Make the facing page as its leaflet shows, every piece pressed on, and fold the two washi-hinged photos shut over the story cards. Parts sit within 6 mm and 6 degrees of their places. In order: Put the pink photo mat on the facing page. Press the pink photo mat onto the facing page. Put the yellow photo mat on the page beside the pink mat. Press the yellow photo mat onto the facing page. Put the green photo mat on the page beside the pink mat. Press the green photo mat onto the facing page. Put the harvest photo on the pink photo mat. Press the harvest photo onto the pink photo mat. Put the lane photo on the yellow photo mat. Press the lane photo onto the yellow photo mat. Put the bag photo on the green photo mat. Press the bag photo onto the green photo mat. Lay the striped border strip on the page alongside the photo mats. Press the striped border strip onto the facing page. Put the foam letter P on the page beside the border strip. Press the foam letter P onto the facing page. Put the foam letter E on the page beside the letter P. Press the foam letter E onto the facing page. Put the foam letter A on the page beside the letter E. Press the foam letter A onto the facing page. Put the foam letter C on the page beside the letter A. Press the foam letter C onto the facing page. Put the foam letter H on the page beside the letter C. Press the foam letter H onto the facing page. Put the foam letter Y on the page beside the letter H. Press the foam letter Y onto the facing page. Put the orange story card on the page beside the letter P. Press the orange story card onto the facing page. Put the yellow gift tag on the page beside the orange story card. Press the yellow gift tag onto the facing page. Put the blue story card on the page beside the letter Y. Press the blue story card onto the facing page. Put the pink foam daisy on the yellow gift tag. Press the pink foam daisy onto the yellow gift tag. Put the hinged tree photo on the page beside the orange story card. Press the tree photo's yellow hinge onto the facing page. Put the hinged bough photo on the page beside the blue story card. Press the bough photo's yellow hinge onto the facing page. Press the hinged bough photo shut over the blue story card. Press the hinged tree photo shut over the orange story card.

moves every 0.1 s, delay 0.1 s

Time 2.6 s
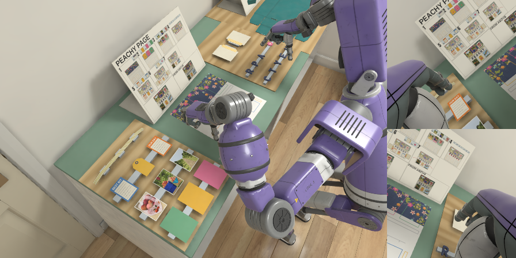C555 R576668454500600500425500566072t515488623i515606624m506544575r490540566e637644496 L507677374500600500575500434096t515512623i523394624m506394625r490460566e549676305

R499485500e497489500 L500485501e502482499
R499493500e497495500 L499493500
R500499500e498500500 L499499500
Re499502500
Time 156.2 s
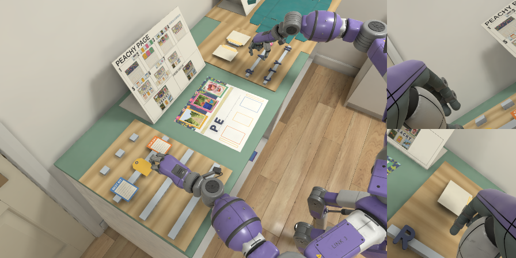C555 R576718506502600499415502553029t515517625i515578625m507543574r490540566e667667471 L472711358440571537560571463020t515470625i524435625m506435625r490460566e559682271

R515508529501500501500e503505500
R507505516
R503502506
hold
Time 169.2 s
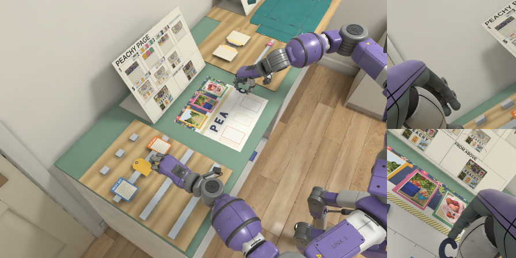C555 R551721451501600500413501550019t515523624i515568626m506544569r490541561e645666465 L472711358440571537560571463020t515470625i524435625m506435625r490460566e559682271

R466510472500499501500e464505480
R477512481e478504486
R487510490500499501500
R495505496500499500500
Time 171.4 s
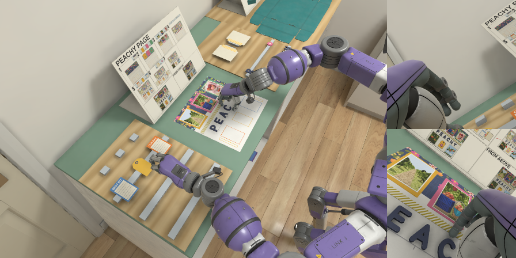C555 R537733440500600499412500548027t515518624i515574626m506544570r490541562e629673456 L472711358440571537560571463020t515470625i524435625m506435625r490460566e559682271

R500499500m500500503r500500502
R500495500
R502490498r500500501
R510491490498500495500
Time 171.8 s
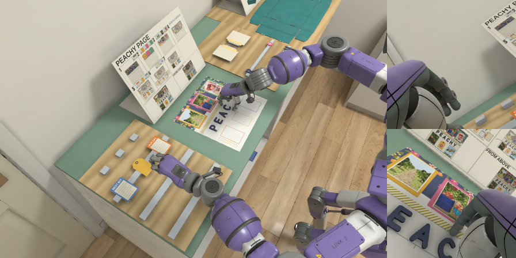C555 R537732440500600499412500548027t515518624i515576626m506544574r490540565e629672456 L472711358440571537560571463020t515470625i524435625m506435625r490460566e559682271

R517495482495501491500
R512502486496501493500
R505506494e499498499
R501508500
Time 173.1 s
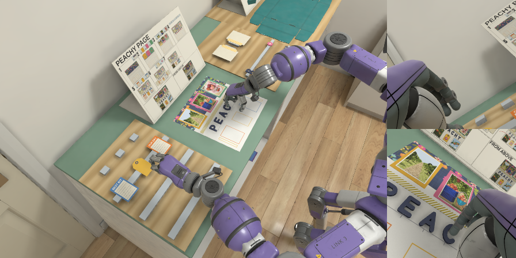C555 R545728438508600495413509548029t515517624i515577626m506544574r490540566e632669458 L472711358440571537560571463020t515470625i524435625m506435625r490460566e559682271

R532485541e540491520
R533488543501501501500e542492518
R533492542e542496515
R533494542500501501500e541499512
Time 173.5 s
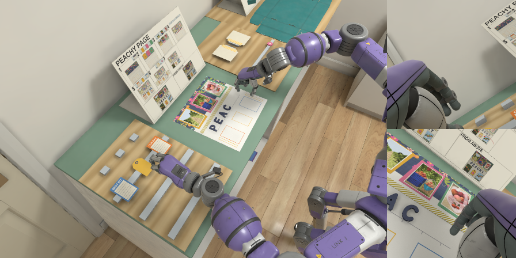C555 R557722454506600496413507550029t515516624i515577626m506544574r490540566e648666466 L472711358440571537560571463020t515470625i524435625m506435625r490460566e559682271

R533495542e540500509
R533495542501500501500e540501507
R533496542e537500504
R534497542501501501500e537501502
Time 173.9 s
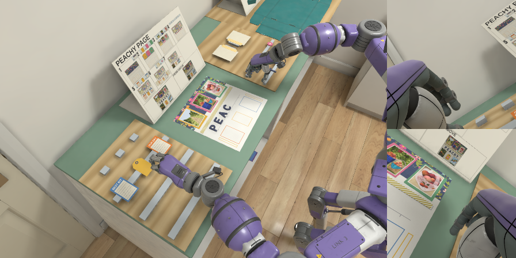C555 R569719470505600497414506550029t515516624i515577626m506544574r490540566e665666471 L472711358439571537560571463020t515470625i524435625m506435625r490460566e559682271

R533497543e533500501
R534501542500501500500e529503500
R534498543500501501500e530502498
R533497543501501502500
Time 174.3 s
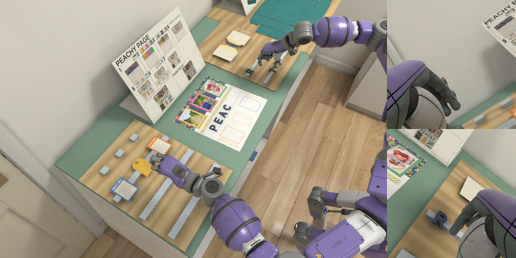C555 R585719490504600498414505551029t515516624i515577626m506544574r490540566e679666471 L472712358440571537560571463020t515470625i524435625m506435625r490460566e559683271

R534501543
R534502543501501501500
R533502542
R533502543501501501500
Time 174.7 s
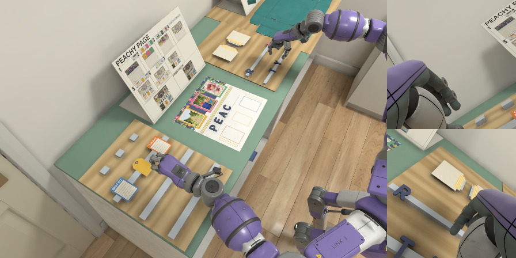C555 R599718508502600498415502552029t515516624i515578626m506544574r490540566e689667470 L472711358440571537560571463020t515470625i524435625m506435625r490460566e559682271

R533503543
R532504541501501501500
R527507534
R521508527
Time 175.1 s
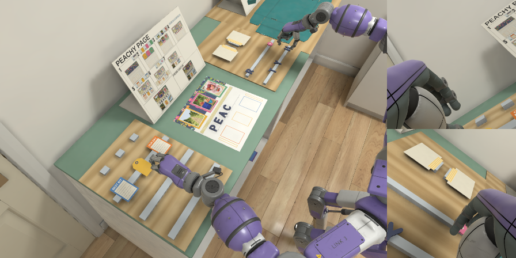C555 R613720526500600499415501553029t515516624i515578626m506544574r490540566e692669470 L472711358440571537560571463020t515470625i524435625m506435625r490460566e559682271

R511506514501500500500e499498500
hold
hold
hold
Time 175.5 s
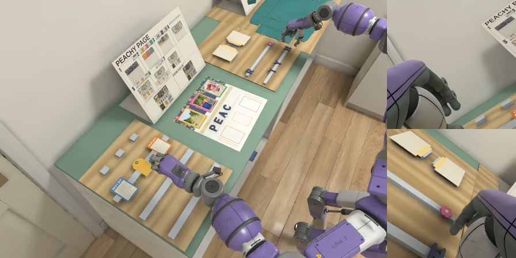C555 R619722534500600500415500553029t515516624i515577626m506544574r490540566e692669470 L472711358439571537560571463020t515470625i524435625m506435625r490460566e559682271

R500507499
R500515498
R500518498
R500516499
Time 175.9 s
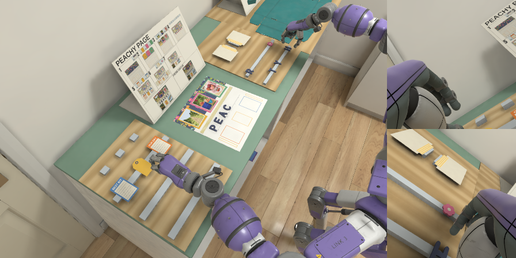C555 R619725533500600500415500553029t515516624i515578626m506544574r490540566e692669470 L472711358440571537560571463020t515470625i524435625m506435625r490460566e559682271

R500511500
R500507500
hold
hold
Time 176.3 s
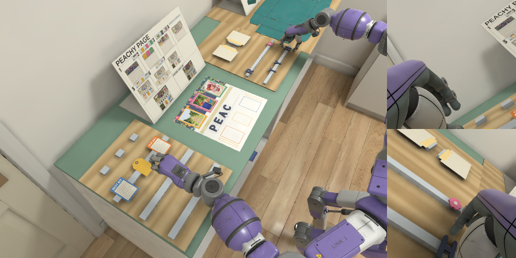C555 R619730533500600500415500553029t515516624i515578626m506544574r490540566e692671470 L472711358440571537560571463020t515470625i524435625m506435625r490460566e559682271

Rt500503500i500497500
Rt500509500i500491500
Rt500502500i500496500
Rt501505499i501495499m500500499r500500499
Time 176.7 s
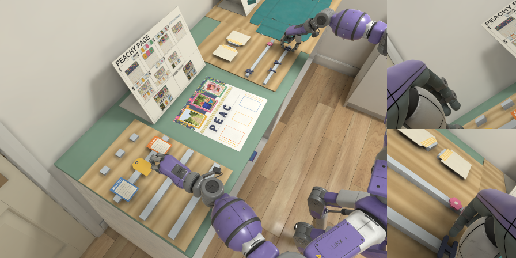C555 R619730533500600500415500553022t515521624i515572626m506544574r490540566e692671470 L472711358440571537560571463020t515470625i524435625m506435625r490460566e559682271

Rt501504499i501496499m500500497r500500497
Rm500500497
Rt500503500i500497500m500500497r500500497
R500497500m500500497r500501498
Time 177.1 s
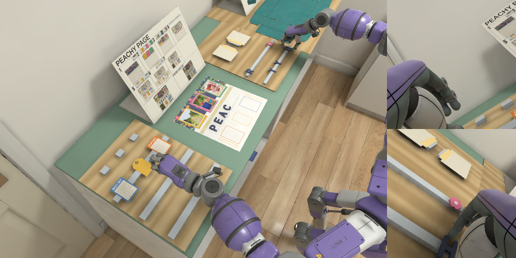C555 R619730533500600500415500553019t515523624i516570625m506544571r490540563e692671470 L472711358440571537560571463020t515470625i524435625m506435625r490460566e559682271

R499493499
R493487492t500504500i500496499
R485484484500499500500r500500499
R475485472
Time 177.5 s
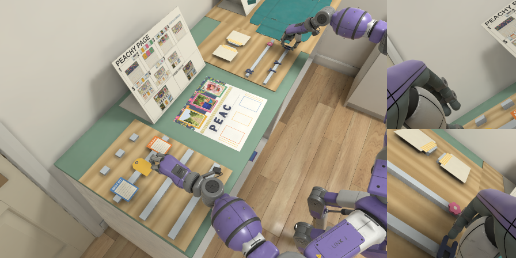C555 R617726531500600500415500553019t515523624i516570625m506544568r490541561e692670470 L472711358439571537560571463020t515470625i524435625m506435625r490460566e559682271

R467488465
R464492461500499500500
R463494460
R463496460e485495503
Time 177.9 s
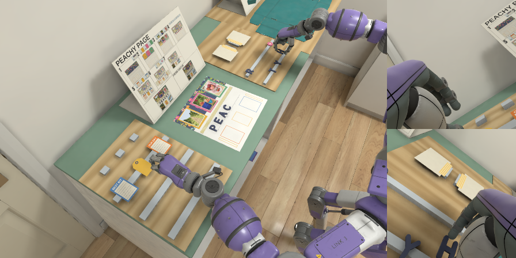C555 R604722516500600500415500552018t515523624i515569625m506544568r490541560e691669470 L472711358439571537560571463020t515470625i524435625m506435625r490460566e559682271

R462496459499499500500e481494503
R463497460
R463499459
R462500459500499500500
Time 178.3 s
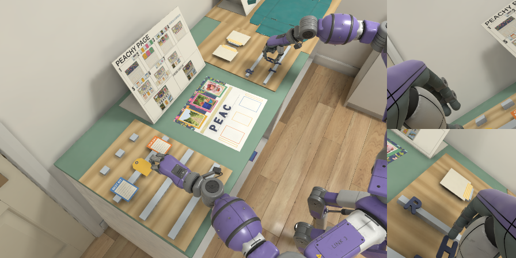C555 R588720499500600500414500551018t515523624i515569625m506544568r490541560e684667471 L472711358439571537560571463020t515470625i524435625m506435625r490460566e559682271

R463500459
R462501459500499500500e466498499
R462501460500499500500e465496498
R463502460e462497496
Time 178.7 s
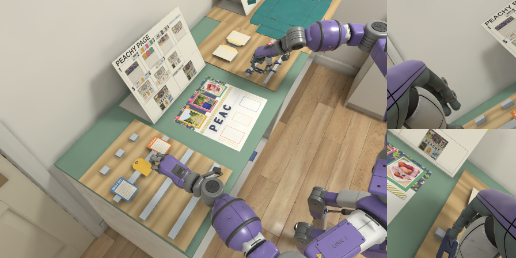C555 R572720482500600500414500550018t515523624i515569625m506544568r490541560e671667471 L472711358439570537560571463020t515470625i524435625m506435625r490460566e559682271

R464503460500499500500e462500494
R463501460e460499491
R463505459
R462506459
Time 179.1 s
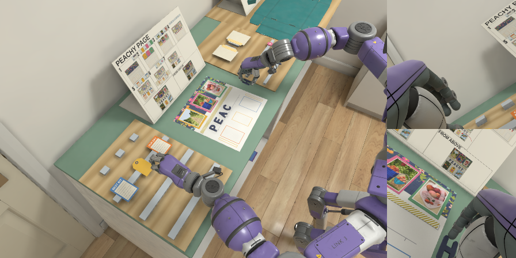C555 R557722465500600500413500550018t515523624i515569625m506544568r490541560e654666469 L472711358439571537560571463020t515470625i524435625m506435625r490460566e559682271

R464508461500499500500
R473510471
R483510481e479503489
R492506491
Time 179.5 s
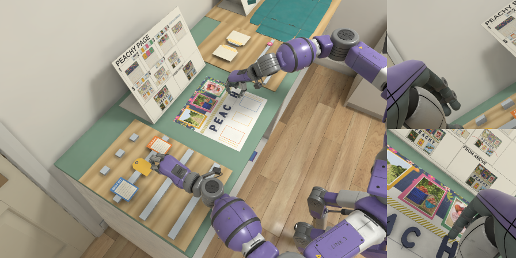C555 R544725450500600500413500549018t515523624i515569625m506544568r490541560e638669462 L472711358440571537560571463020t515470625i524435625m506435625r490460566e559682271

hold
R500501500
hold
R499501500
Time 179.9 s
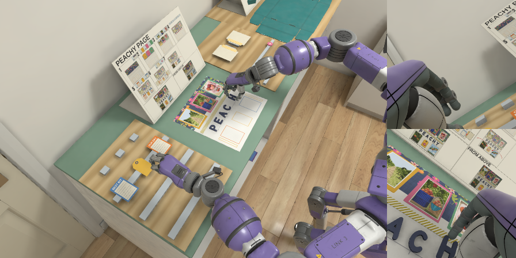C555 R542726449500600500413500549018t515523624i515569625m506544568r490541560e636669460 L472711358439571537560571463020t515470625i524435625m506435625r490460566e559682271

R498508502500499500500
R496515503500498500500
R497515502
R498511500
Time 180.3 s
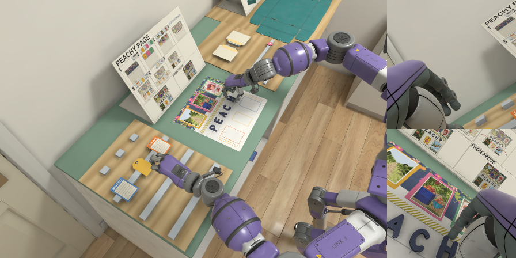C555 R541730450500600500412500547018t515523624i515569625m506544568r490541560e635671460 L472711358440571537560571463020t515470625i524435625m506435625r490460566e559682271

R500506500
R500504500i500498500
Rt500501500i500499500
Rt500499500i500501500
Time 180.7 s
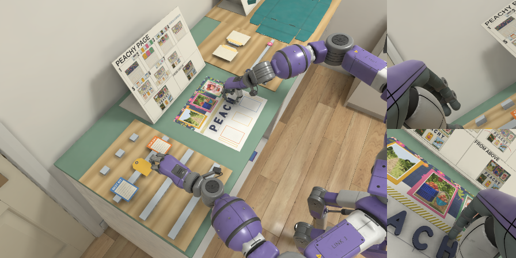C555 R541733450500600500412500547018t515523624i515570625m506544568r490541560e635673460 L472711358439571537560571463020t515470625i524435625m506435625r490460566e559682271

Rt500498500i500501500
Rt500498500i500502500
Rt500497500i500502500
Rt500496500i500503500m500500502r500500502
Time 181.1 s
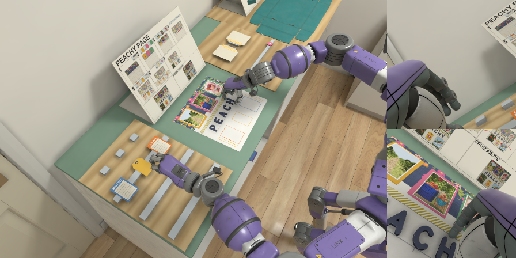C555 R541733449500600500412500547021t515521625i515571625m506544568r490541560e635673460 L472711358439571537560571463020t515470625i524435625m506435625r490460566e559682271

Ri500503500
hold
Rm500500502r500499502
R500499500i500501500m500500503r500499502
R500494500m500500503r500499503
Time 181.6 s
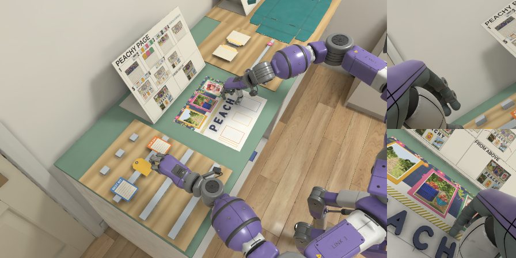C555 R541733450500600500412500547026t515518624i515575625m506544571r490541563e635673460 L472711358440571537560571463020t515470625i524435625m506435625r490460566e559682271

R502490499499500499500
R512491493497500495500m500500501
R521495489495501491500m500500501
R516501491496501493500e503494502
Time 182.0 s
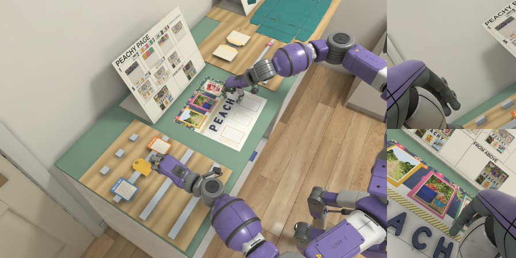C555 R543730448503600498412503547027t515518624i515575625m506544573r490540566e635671460 L472711358440571537560571463020t515470625i524435625m506435625r490460566e559682271

R506506497
R500508500
R500506500
hold
